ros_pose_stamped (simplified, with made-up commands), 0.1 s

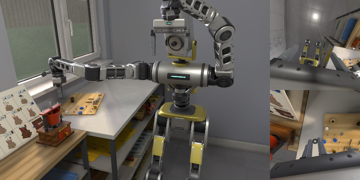R 214 -702 169, 0 0 -100, -86 -51 0, 18. L 404 13 485, 0 0 -100, 0 -100 0, 110. Base. Camera 1202 189 624, -88 -35 -33, -36 93 -3
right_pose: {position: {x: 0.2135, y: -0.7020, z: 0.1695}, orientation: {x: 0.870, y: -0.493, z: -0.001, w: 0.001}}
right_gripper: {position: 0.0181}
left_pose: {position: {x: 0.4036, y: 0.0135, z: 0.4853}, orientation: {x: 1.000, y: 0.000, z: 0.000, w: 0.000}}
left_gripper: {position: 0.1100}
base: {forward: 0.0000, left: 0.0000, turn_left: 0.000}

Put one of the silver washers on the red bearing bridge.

right_pose: {position: {x: 0.2579, y: -0.6807, z: 0.1864}, orientation: {x: 0.843, y: -0.538, z: 0.000, w: 0.001}}
right_gripper: {position: 0.0001}
left_pose: {position: {x: 0.4035, y: 0.0134, z: 0.4853}, orientation: {x: 1.000, y: 0.000, z: 0.000, w: 0.001}}
base: {forward: -0.0002, left: 0.0000, turn_left: 0.000}
